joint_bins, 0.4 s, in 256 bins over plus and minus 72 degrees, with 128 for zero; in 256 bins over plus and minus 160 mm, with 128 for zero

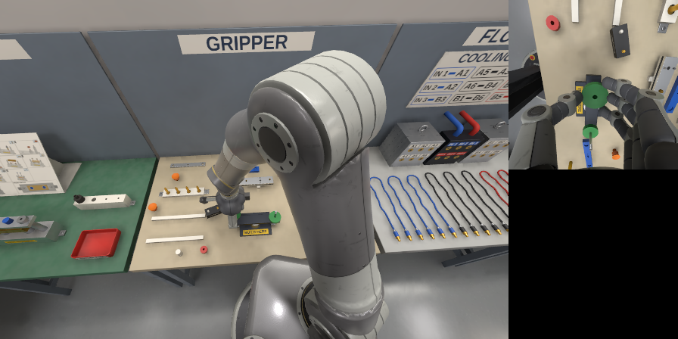R joints -51 22 -1 131 -9 29 30, 330 303 986, 4 1 -100, 97 23 4, 42, tips 0 -30 175, 30 23 177, 0 35 179, -30 23 177. Torso joints 866. Base. Camera 12 169 1726, 59 10 -80, 17 -99 0

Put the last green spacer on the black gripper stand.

128 130 128 128 129 125 129 46 128 128 128 128 128 128 128 127 128 128 128 128 128 128 128 128
